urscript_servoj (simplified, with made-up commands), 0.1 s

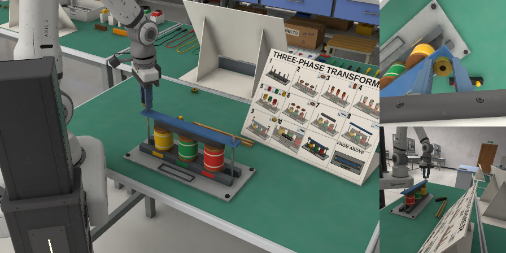R joints 59 4 140 0 36 -163, 223 -268 973, 0 0 -100, 97 24 0, 27. Torso joints 505. Base. Camera -971 -178 1620, 84 -16 -52, -18 -98 0
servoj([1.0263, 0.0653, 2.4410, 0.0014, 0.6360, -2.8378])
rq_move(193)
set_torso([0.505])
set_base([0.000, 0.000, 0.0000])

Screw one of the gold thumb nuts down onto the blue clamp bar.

servoj([1.0259, 0.0799, 2.4481, 0.0016, 0.6131, -2.8372])
rq_move(217)
set_base([0.000, 0.000, -0.0001])
